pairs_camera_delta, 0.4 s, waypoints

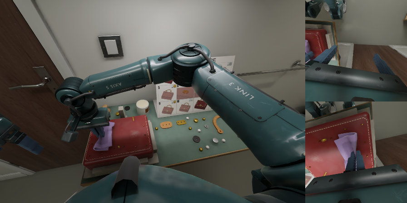R -205 128 418, 0 73 68, -98 12 -14, 4. L -392 138 305, -1 73 68, -100 0 -2, 110. Base. Head -10 43. Camera 482, 0 -73 -68

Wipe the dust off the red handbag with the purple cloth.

R: position x=+62 y=-6 z=+11 rotation rx=+0.0 ry=+0.0 rz=-0.1 grip=-4 | L: position x=+0 y=+0 z=+0 | base forward=+0 left=+0 turn_left=+0.0
